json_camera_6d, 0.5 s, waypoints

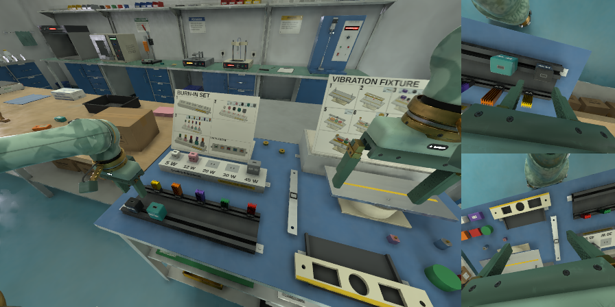R 257 60 272, 0 78 63, -96 -18 22, 110. L -305 118 486, 1 75 66, -96 -17 21, 56. Base. Camera 457, 0 -78 -63
{"right": {"position": [0.257, 0.060, 0.272], "rotation": [-0.279, 0.605, -0.746, -0.960, -0.177, 0.216], "gripper": 0.110}, "left": {"position": [-0.305, 0.118, 0.486], "rotation": [-0.272, 0.635, -0.723, -0.962, -0.170, 0.214], "gripper": 0.056}, "base": [0.000, 0.000, 0.000]}

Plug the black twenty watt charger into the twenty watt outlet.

{"right": {"position": [0.258, 0.060, 0.272], "rotation": [-0.279, 0.606, -0.745, -0.960, -0.176, 0.216], "gripper": 0.110}, "left": {"position": [-0.316, 0.136, 0.480], "rotation": [-0.274, 0.608, -0.745, -0.962, -0.175, 0.211], "gripper": 0.056}, "base": [0.000, 0.000, 0.000]}
